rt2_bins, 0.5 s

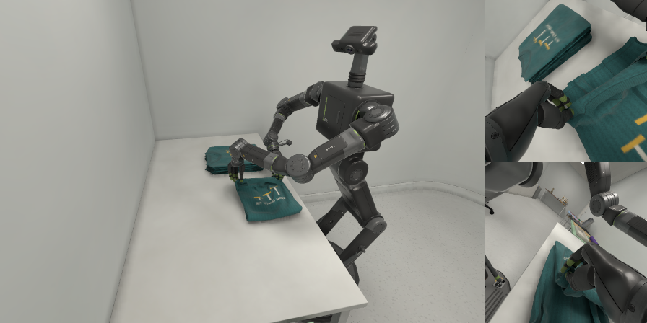R 245 -98 77, 0 40 -91, 1 91 40, 0, tips 5 50 119, 18 55 124, 2 63 128, -13 53 122, -28 54 109. L 466 -99 76, 0 22 -98, 1 98 22, 0, tips 21 -45 122, 23 -61 127, 4 -56 126, -13 -51 122, -27 -52 109. Base. Camera 667 966 784, -17 -86 -48, -98 19 0

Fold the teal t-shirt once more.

0 128 108 109 131 128 128 255 128 128 128 128 128 128 128 128 128 128 128 128 128 128 128 128 108 109 131 128 128 255 128 128 128 128 128 128 128 128 128 128 128 128 128 128 128 128 128 128
